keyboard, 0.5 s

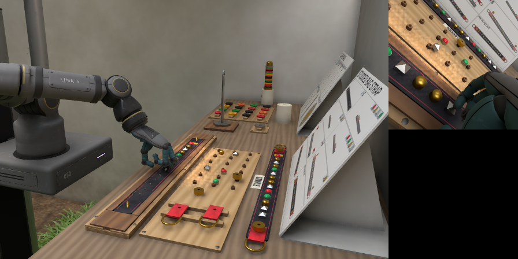R -85 339 795, 1 100 0, 90 -1 -43, 15, tips 14 20 91, 15 56 88, 6 37 62. Base. Camera 1140, 0 28 96, 100 -1 0

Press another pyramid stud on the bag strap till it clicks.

> d25 r17 w2 q7 z4 index -1 4 3
